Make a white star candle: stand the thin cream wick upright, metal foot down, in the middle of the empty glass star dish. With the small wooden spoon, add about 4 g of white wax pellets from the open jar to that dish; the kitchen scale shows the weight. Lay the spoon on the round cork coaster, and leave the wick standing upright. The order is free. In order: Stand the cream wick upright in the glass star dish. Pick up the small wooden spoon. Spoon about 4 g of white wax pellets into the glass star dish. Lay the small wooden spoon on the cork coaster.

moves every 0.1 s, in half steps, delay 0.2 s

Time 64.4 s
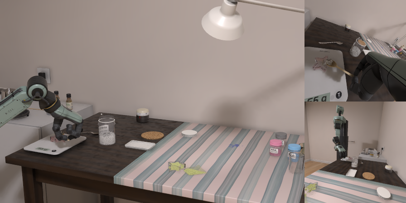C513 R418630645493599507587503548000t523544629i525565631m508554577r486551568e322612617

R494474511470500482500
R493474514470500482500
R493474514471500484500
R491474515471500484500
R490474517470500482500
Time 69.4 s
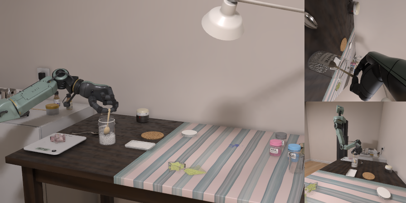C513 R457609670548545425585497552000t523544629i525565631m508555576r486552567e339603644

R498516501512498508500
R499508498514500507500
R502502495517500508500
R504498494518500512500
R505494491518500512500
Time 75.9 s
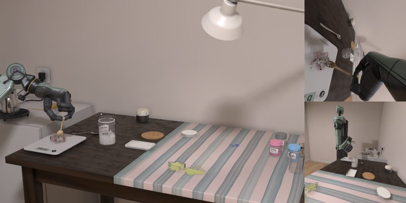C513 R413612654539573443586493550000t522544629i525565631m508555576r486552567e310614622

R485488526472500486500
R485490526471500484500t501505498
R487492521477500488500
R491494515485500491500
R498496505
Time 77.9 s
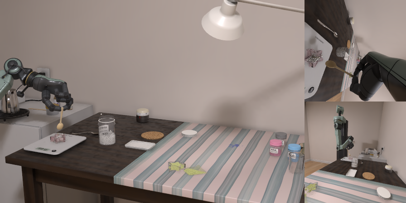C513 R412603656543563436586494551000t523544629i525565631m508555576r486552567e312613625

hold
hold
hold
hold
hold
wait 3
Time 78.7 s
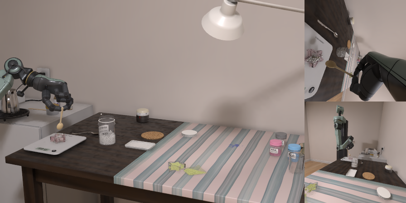C513 R412603656543564436586494551000t523544629i525565631m508555576r486552567e312613625

R511502510503502501500
R528504523509506505500
R548506540518510507500
R568508555525512511500
R579508561528514514500
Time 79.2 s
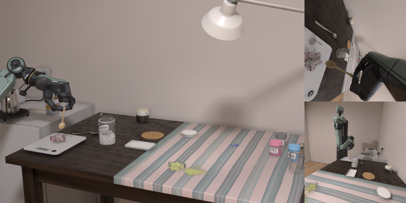C513 R415603658540566437587494549000t523544629i525565631m508555576r486552567e316613628

R582506562532514512500
R585504554533514510500
R589500544533514510500
R593498533534514507500
R596498525536514506500
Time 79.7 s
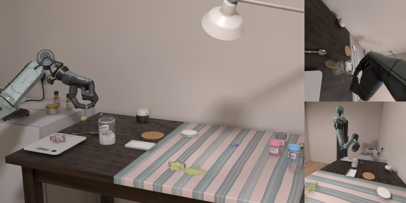C513 R436606675524585452594493535000t523544629i525565631m508555576r486552567e338604643

R597498523536514506500
R595498522535514504500
R592512516532512503500
R589528509531512502500
R582548499530512500500
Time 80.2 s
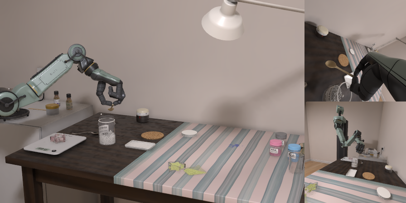C513 R461607684511597478598493518000t523544629i525565631m508555576r486552567e359591648

R577564490528510499500
R571570487525510498500
R566570486523510497500
R559562489521508497500
R551552491518508496500
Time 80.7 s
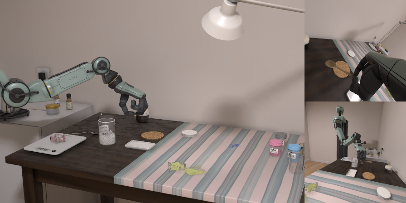C513 R484621684507600502600493506000t523544629i525565631m508555576r486552567e372582645

R544546491514508496500
R535540491512506497500
R527528492510504498500
R515518495
R506508499
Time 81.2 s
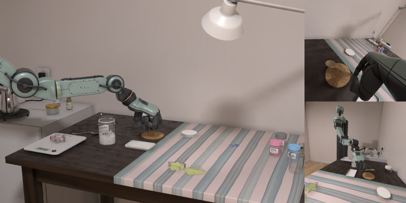C513 R497635683507598516600493497000t523544629i525565631m508555576r486552567e382572642

R500504500501500497500
R500500500
hold
hold
R500508500
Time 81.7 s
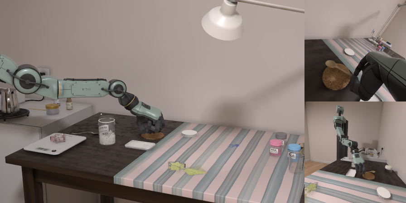C513 R500637682509598519600492497000t523544629i525565631m508555576r486552567e384569642

R500518500
R500524500498498501500
R500524500
R500516500
R500510500t501504498i500497498
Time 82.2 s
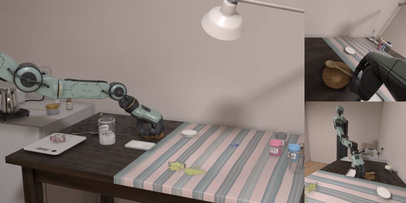C513 R500641682508598519600492497000t523544629i525565631m508555576r486552567e385567643

Rt500501499i500499499
R500502500t500499500i500501500
hold
Rt500499500i500501500
Rt500498500i500503500m500500501r500499501
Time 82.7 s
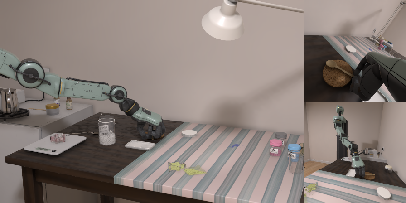C513 R500643682508598518600492497000t523544629i525565631m508555576r486552567e387564643

Rt500495500i499507500m500499506r500498505
Rt500493500i499508500m500498509r500497508
Rt500495500m500498509r501497508
Rt499498500m500500507r500499506
Rm500500505r500500504
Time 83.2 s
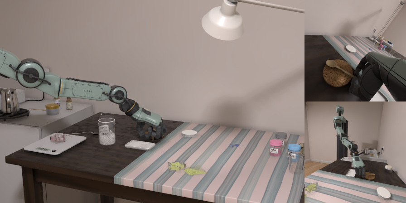C513 R500644682508598518600492497004t523539629i524572631m508553581r486550572e387564643

Rt500501500r500500503
hold
hold
R500492500
R500482500
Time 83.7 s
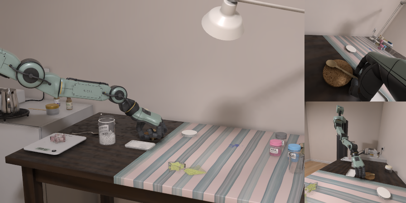C513 R500644682508598518600492497007t522538629i524575631m508552589r487548580e387564643

R500468500
R500450500t500498500i499502500
R500434500t500495500i499505499
R500420500t500491500i499508499
R500416500t500490500i499510500
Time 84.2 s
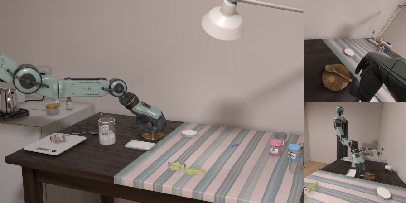C513 R500635682508598518600492497008t522537629i524576631m508552589r487548580e384569642

R500420500t500491501i499509500
R500440500t500494500
R500462500t500497500
R502480499
hold
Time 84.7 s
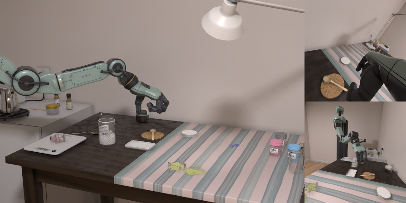C513 R499615682509598518600492497027t522524629i522588630m508552589r487548580e383571642

R500498500
hold
hold
hold
hold
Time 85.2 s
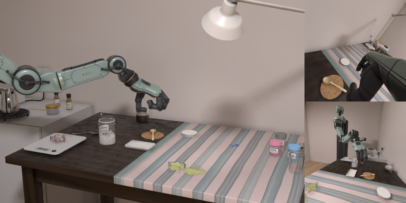C513 R500613682508598518600492497027t522524629i522588630m508552589r487548580e383570642

hold
hold
hold
hold
hold
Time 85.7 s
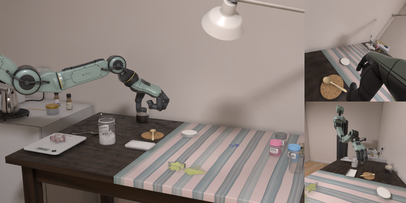C513 R500613682508598518600492497027t522524629i522588630m508552589r487548580e383570642

done
